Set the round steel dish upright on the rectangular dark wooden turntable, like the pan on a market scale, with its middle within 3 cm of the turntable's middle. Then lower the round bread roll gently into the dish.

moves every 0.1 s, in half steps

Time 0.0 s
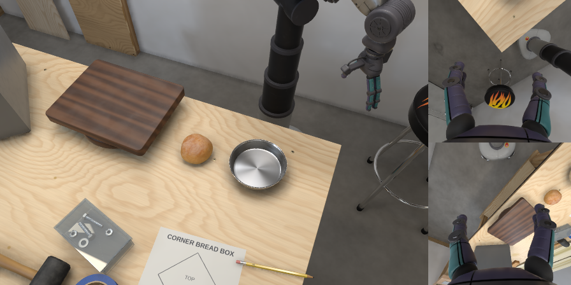C555 R480611462500600500536500407084t500450596i508549597m492549597e504565513 L570634377500600500464500593083t500550596i508451597m492451597e538570417

hold
L495506498501496502500t500496500i500504500m500504500
L486518493505488506500t500493500i500507500m500507500
L476532486509478511500t500490500i500510500m500510500
L467546480513470514500t500489500i500511500m500511500
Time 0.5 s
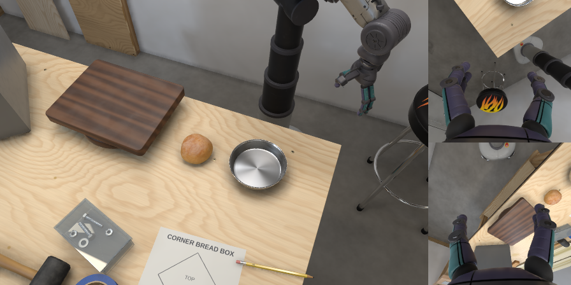C555 R480611462500600500536500407084t500450596i508549597m492549597e504565513 L566640375494600505453493588071t500542596i508459597m492459597e539572414

L458558475516462517500t500491500i500511500m500511500
L451564474518456520500t500493500i500511500m500511500
L448566473518454520500t500495500i500511500m500511500
L450568472518454520500t500495500i500510500m500510500
L450568472519456522500t500494500i500505500m500505500e514554459
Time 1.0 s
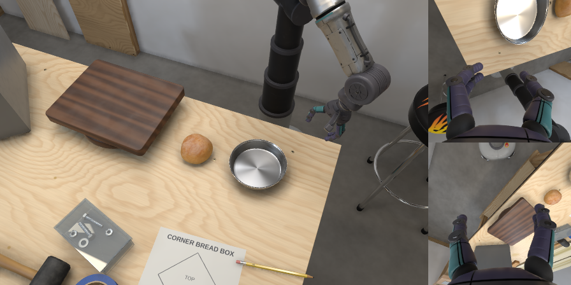C555 R480611462500600500536500407084t500450596i508549597m492549597e504565513 L552658367471595515426468559045t500532596i508475597m492475597e541584401

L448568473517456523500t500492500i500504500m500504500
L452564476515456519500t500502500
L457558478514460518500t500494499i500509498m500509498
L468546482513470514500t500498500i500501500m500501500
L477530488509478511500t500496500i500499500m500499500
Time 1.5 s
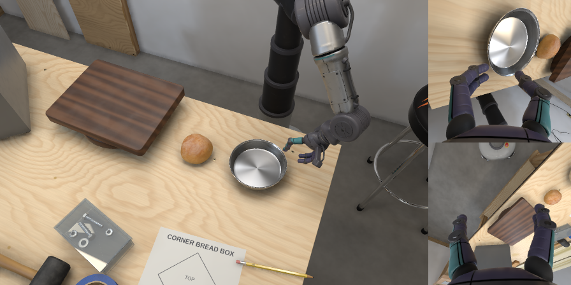C555 R480611462500600500536500407084t500450596i508549597m492549597e504565513 L540673361451586514418449525034t500526596i508480596m492480596e546598393

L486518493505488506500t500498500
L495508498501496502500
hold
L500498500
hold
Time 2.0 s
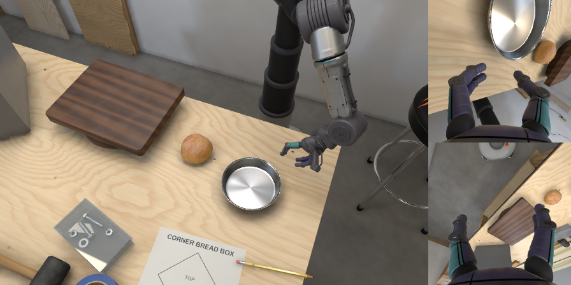C555 R480611462500600500536500407084t500450596i508549597m492549597e504565513 L539675360449585513418447521035t500524596i508478597m492478597e547600392

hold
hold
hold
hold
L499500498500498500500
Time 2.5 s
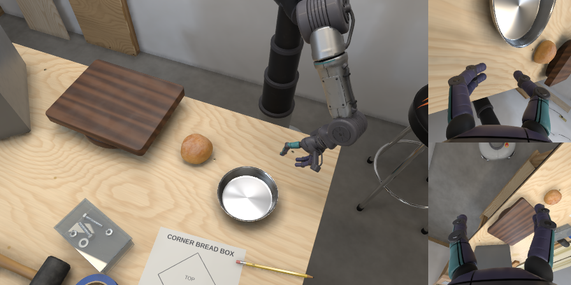C555 R480611462500600500536500407084t500450596i508549597m492549597e504565513 L539675360449585513418447521035t500524596i508478597m492478597e547600392

L492504486500494500500
L485508472500488500500
L476512456500482500500
L472516447500480500500
L476522456498484501500
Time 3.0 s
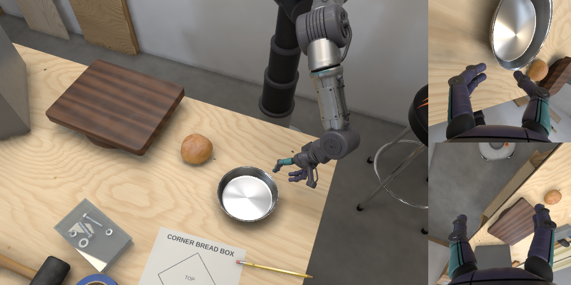C555 R480611462500600500536500407084t500450596i508549597m492549597e504565513 L533678350447585506416447509035t500524596i508478597m492478597e548607391

L485526472498490501500
L493528485500494500500
L497528493500496500500
L499530498
L500530500
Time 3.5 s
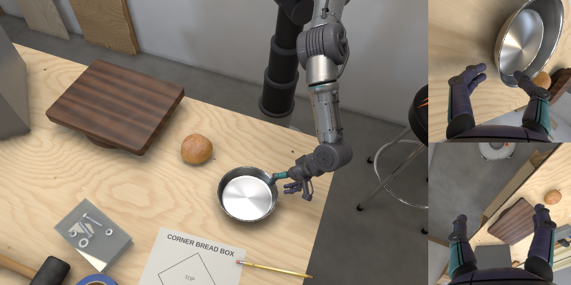C555 R480611462500600500536500407084t500450596i508549597m492549597e504565513 L532687347447585504415447506035t500524596i508478597m492478597e550616390

L500530500
L500526500
L500516500
L500506500
hold
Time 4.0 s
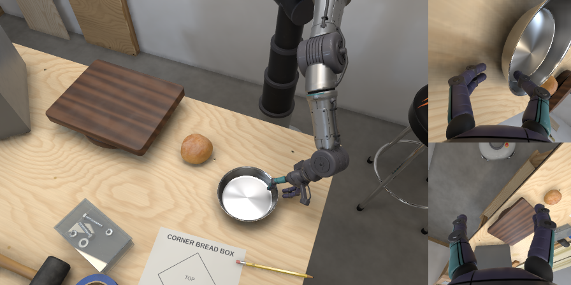C555 R480611462500600500536500407084t500450596i508549597m492549597e504565513 L532691347447585503415447506035t500524596i508478597m492478597e551623390

hold
L497500493
L493502485
L494504483
L493502485
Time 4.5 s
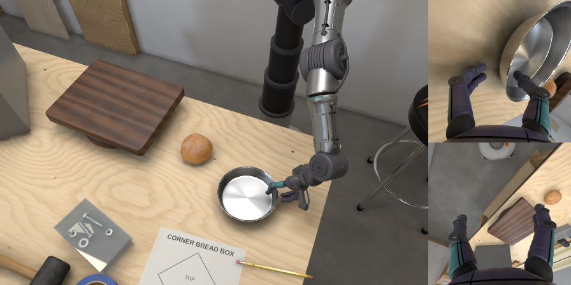C555 R480611462500600500536500407084t500450596i508549597m492549597e504565513 L530692344447585504415447506035t500524596i508478597m492478597e554628391

hold
L499500498
L499500498
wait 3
Lt500496500i500503500m500503500
Lt500495500i500505500m500505500
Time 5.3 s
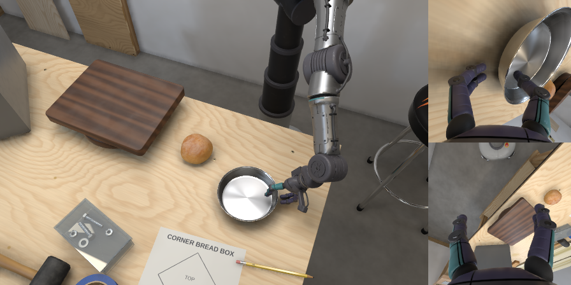C555 R480611462500600500536500407084t500450596i508549597m492549597e504565513 L530692343447585503415447506034t500523596i508478597m492478597e557632391

Lt500495500i500505500m500505500
Lt500495500i500505500m500505500
Lt500494500i500505500m500505500
Lt500495500i500505500m500505500
Lt500494500i500505500m500505500
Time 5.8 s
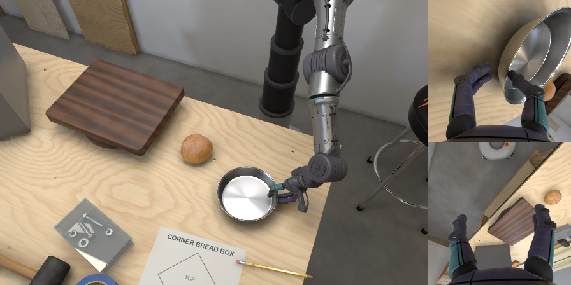C555 R480611462500600500536500407084t500450596i508549597m492549597e504565513 L530692343447585503415447506018t500515596i508485597m492485597e557632391

Lt500494500i500505500m500505500
Lt500494500i500505500m500505500
Lt500494500i500505500m500505500
Lt500499500i500505500m500505500
Li500505500m500505500
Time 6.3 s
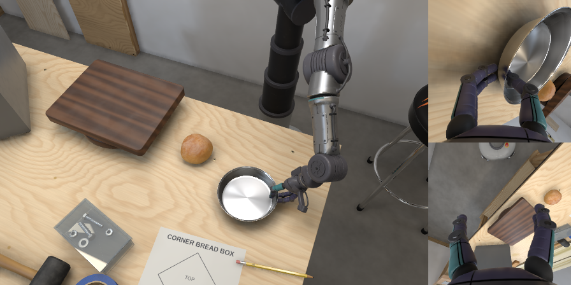C555 R480611462500600500536500407084t500450596i508549597m492549597e504565513 L530692343447585503415447506005t500509597i508492597m492492597e556632391

Lt500500499i500505500m500505500
Lt500497499i500502500m500502500
L500492500502502504500t500489496i500505497m500505497
L502480499502502510500t500480489i500511493m500511493
L502468499501500513500t500474481i500519487m500518488
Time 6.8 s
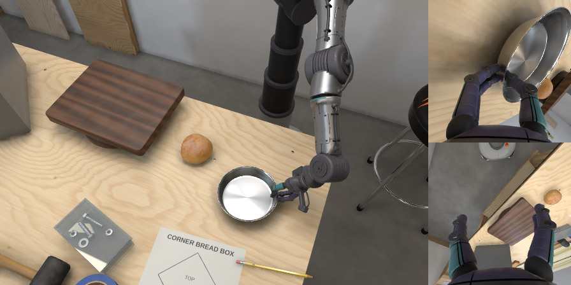C555 R480611462500600500536500407084t500450596i508549597m492549597e504565513 L530690343444583505417444506000t500507596i508496596m492497596e557631391

L501456502499500513500t500475481i500521486m500518488
L501442502499500513500t500475480m500519488
L503428501501500513500i500520487e490434491
L503432501501500513500
L500448500500500511500
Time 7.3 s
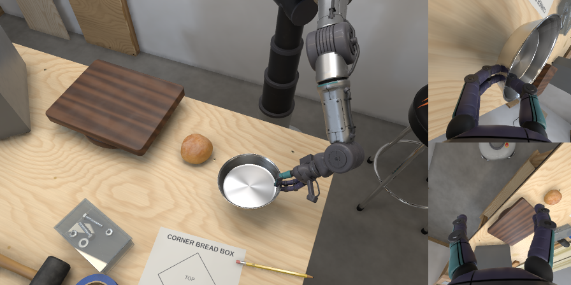C555 R480611462500600500536500407084t500450596i508549597m492549597e504565513 L530675343435576505424435506000t500506596i508497596m492497595e554614389

L500468500
L501486502
L499494503501500502500
hold
L500498500
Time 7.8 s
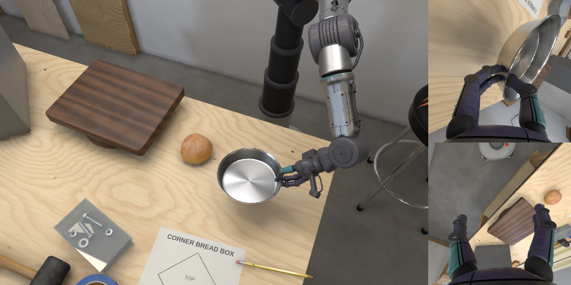C555 R480611462500600500536500407084t500450596i508549597m492549597e504565513 L530671343434575505425434505000t500506596i508497596m492497595e554611389

hold
hold
L486490513
L468480527501498502500
L450470544499494503500
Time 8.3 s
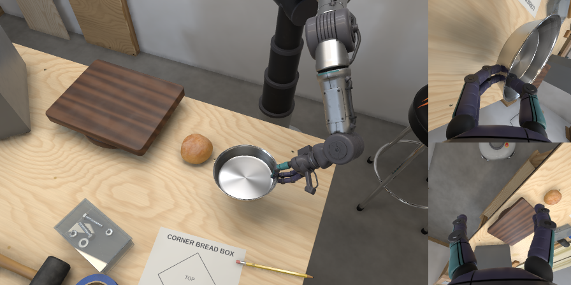C555 R480611462500600500536500407084t500450596i508549597m492549597e504565513 L527669346434575505426433505000t500506596i508497596m492497595e551606390

L434464558499492503500
L420464571501494502500e443430543
L412468577501492502500
L409478580500492500500
L407486581500492500500
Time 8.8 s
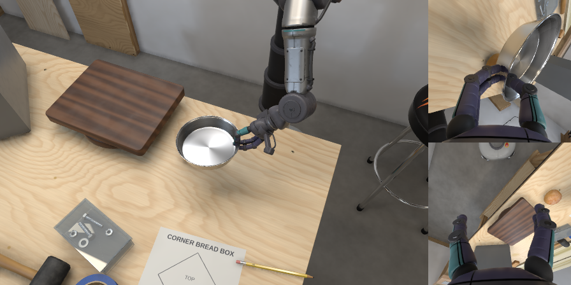C555 R480611462500600500536500407084t500450596i508549597m492549597e504565513 L504661365433574499426433499000t500506596i508497596m492497595e536588402

L405492582501492502500e450474555
L405494582501492502500i500519488e449484558
L405496582500492500500e453490561
L406496584500492500500e455498562
L408496583501492502500e458504563
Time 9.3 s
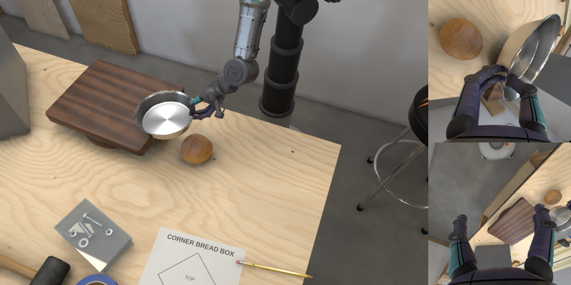C555 R480611462500600500536500407084t500450596i508549597m492549597e504565513 L478660387434575494425434493000t500506596i508497596m492497596e523584419

L407496581501492502500
L404496580500492500500
L408496578500492500500
L423498567501492502500
L439498554501494502500
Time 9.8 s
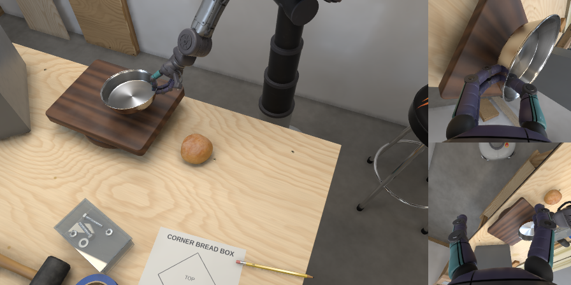C555 R480611462500600500536500407084t500450596i508549597m492549597e504565513 L453661409435575489426434487000t500506596i508497596m492497596e515588432

L446500550500496500500e499526468
L445502544498496501500e502542446
L451506533499496503500e492554467
L470524520500496500500e487550495
L486538513501498497500e487544506
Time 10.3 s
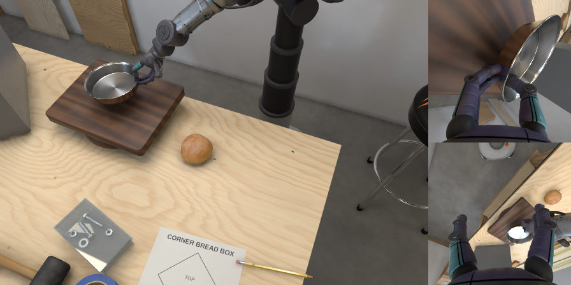C555 R480611462500600500536500407084t500450596i508549597m492549597e504565513 L441664419436576486426435484000t500506596i508497596m492497596e513599425

L495534504501500497500
L498524501501502497500
L498520501502500495500
L500518500
L500510500500500500500
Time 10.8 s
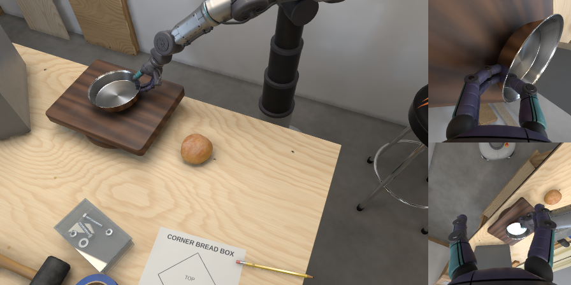C555 R480611462500600500536500407084t500450596i508549597m492549597e504565513 L440672420440579487423439483000t500506595i508497596m492497595e512608424

hold
L499498498500500500500
hold
hold
Lt500485490i500505497m500506497
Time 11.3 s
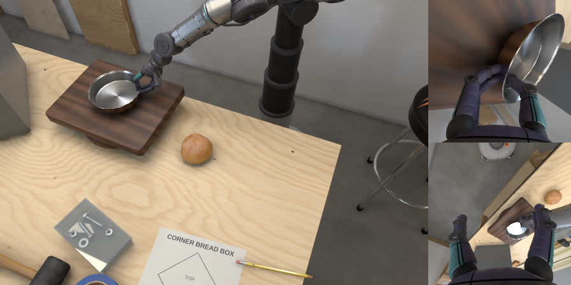C555 R480611462500600500536500407084t500450596i508549597m492549597e504565513 L440672419440579488422439483000t500506595i508497596m492497595e512608424

Lt500506499i500488501m500488501
Lt500513498i500490499m500490499
Lt500512497i500491498m500491498
L501502502t500517500i500488500m500488500
Lt500508502
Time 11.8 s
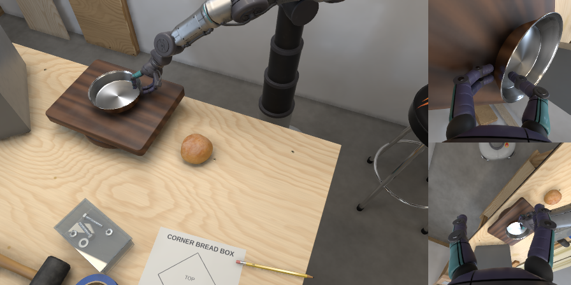C555 R480611462500600500536500407084t500450596i508549597m492549597e504565513 L440673420440579488423439483021t500518593i508485595m492486594e512608424

L500500500t500504503i500494502m500493502
Lt500499502
hold
hold
hold
L507480501t500502500i500498500m500498500
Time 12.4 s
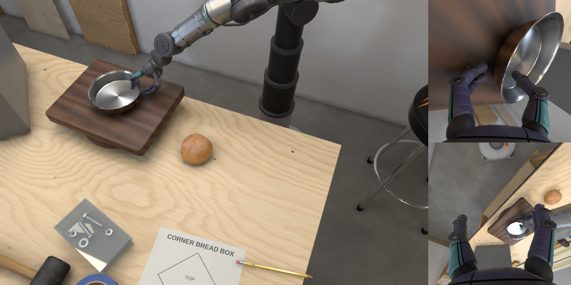C555 R480611462500600500536500407084t500450596i508549597m492549597e504565513 L440673420440579488423439483031t500522596i508479597m492479596e512608424

L514458502497502499500t500506500i500494500m500495500
L520440504492504497500t500509500i500491500m500491500
L522430501485510496500t500511500i500489500m500489500
L534434483473518494500t500511500i500488500m500488500
L547446464462524493500t500511500i500488500m500488500
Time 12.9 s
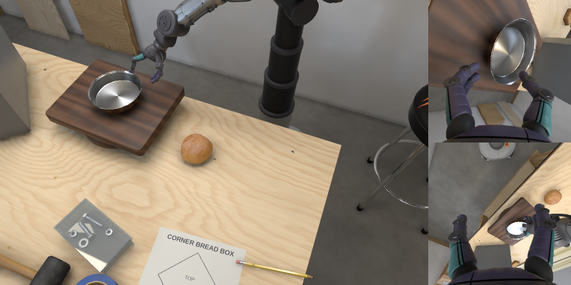C555 R480611462500600500536500407084t500450596i508549597m492549597e504565513 L446657418441579483420440497054t500533596i508468597m492468597e517591423

L553464452455526492500t500512500i500488500m500488500e522436521
L554476445452526491500t500511500i500488500m500488500e520450520
L554482443454526490500t500509500i500490500m500490500
L554484443454528490500t500506500
L554484443454528490500
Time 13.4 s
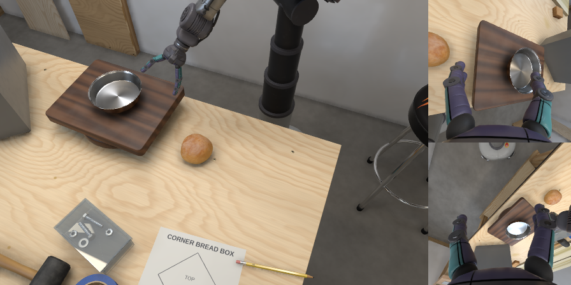C555 R480611462500600500536500407084t500450596i508549597m492549597e504565513 L460650403441572464421456542083t500549596i508451597m492451597e524579423

L553482443455528492500
L554482443453528493500
L554484443452528491500
L548486450458526490500
L540486458464522494500
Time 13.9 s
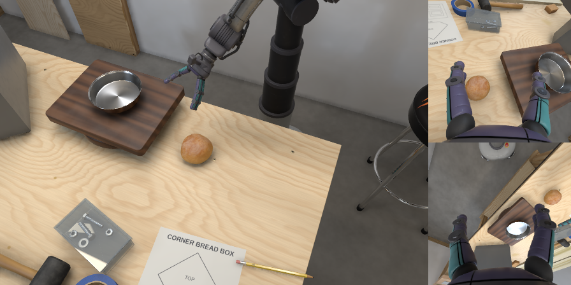C555 R480611462500600500536500407084t500450596i508549597m492549597e504565513 L475645388435559452434487574083t500550596i508450597m492451597e536576412

L529490467474516496500
L521494478483510497500
L510496489490504498500
hold
hold
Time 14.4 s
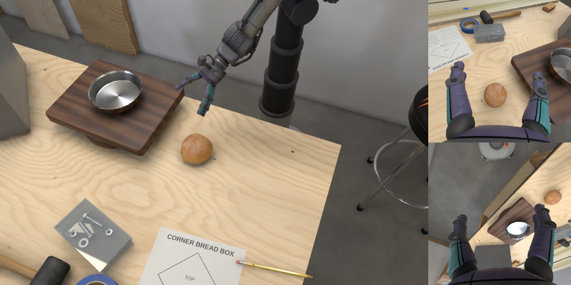C555 R480611462500600500536500407084t500450596i508549597m492549597e504565513 L479644382432553449440501580083t500550596i508450597m492451597e540575409

hold
R501508502e500506500 L500508500e498506501
R501522502e500522500 L500522500e498522501
R500536500e500536500 L500536500e500536500
R500548500e498542501 L500548500e498546496
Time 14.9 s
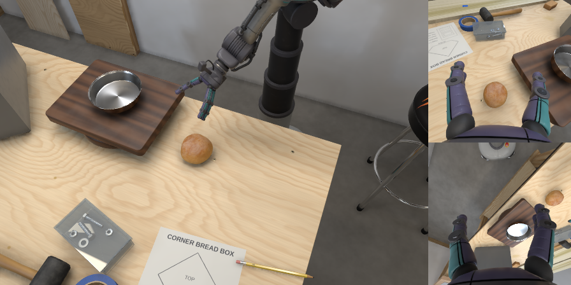C555 R480616462500600500536500407084t500450596i508549597m492549597e504570513 L479649382432553449440500580083t500550596i508450597m492451597e540580409

R500550500e498542501 L501550502e497548497
R501546502e500540500 L501546502e497544499
R501540502e500540500 L500540500e500540500
R502536499e500540500 L502536499e503538501
R502538499e500540500 L502538499e502538499
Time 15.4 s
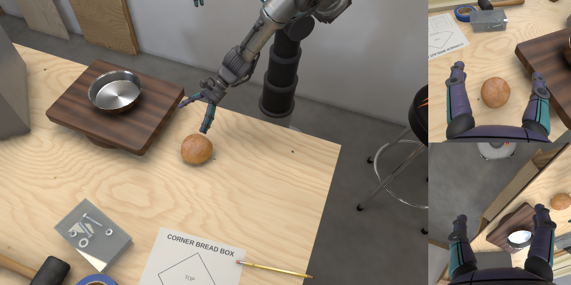C555 R480628462500600500536500407084t500450596i508549597m492549597e503581513 L479661382432553449440500580083t500550596i508450597m492451597e539592408

R500538500e500540500 L500538500e500538500
R500534500e500540500 L500534500e502536504
R500524500e502536499 L501522502e505528506
L501508502e504512505
R501500502
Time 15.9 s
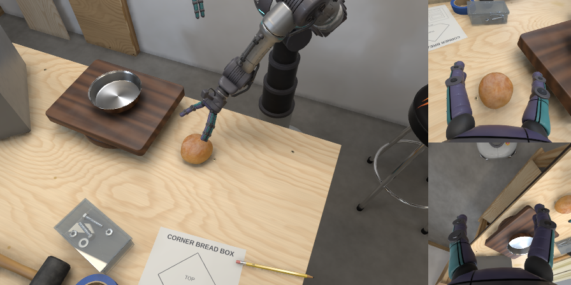C555 R480636462500600500536500407084t500450596i508549597m492549597e504590513 L479669382432553449440500580083t500550596i508450597m492451597e540600409

L500500500
hold
hold
Lt500507496i500494496m500495497
Lt500510494i500489494m500489494
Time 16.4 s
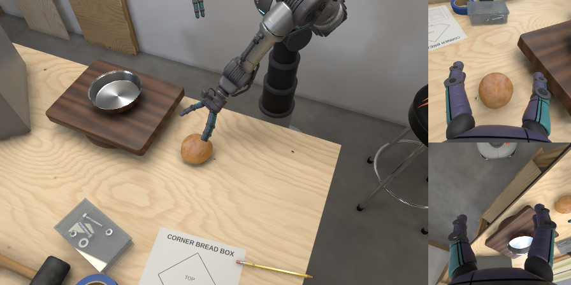C555 R480636462500600500536500407084t500450596i508549597m492549597e504590513 L479669382432553449440500580083t500553595i508448596m492449596e540600409

hold
hold
hold
hold
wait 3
L500518500
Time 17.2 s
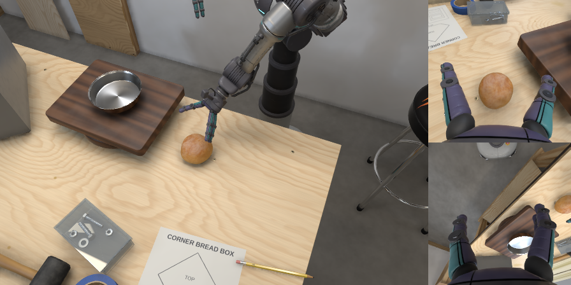C555 R480636462500600500536500407084t500450596i508549597m492549597e504590513 L479669382432553449440500580083t500560590i508439591m492440591e540600409

L501540497
L500556496
L501562497
L502556499
L500546500501500502500
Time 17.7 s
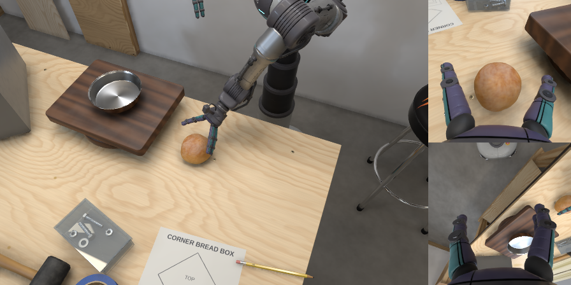C555 R480636462500600500536500407084t500450596i508549597m492549597e504590513 L479683382432553449440500580083t500560590i508439591m492440591e535611404

L500542500
L500540500
L500536500
L500530500
L502518499
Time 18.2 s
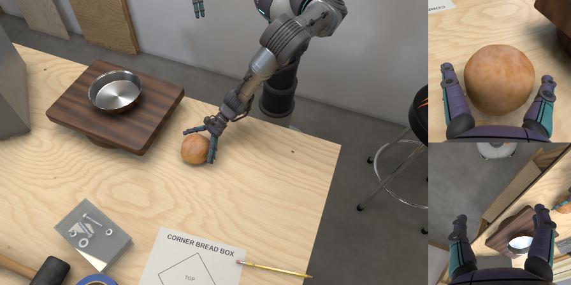C555 R480636462500600500536500407084t500450596i508549597m492549597e504590513 L479693381432553449440500580083t500560590i508439591m492440591e532620401

hold
hold
hold
Lt500493504i500506503m500508504
Lt500491505i500505503m500510505
Li500505502m500510504
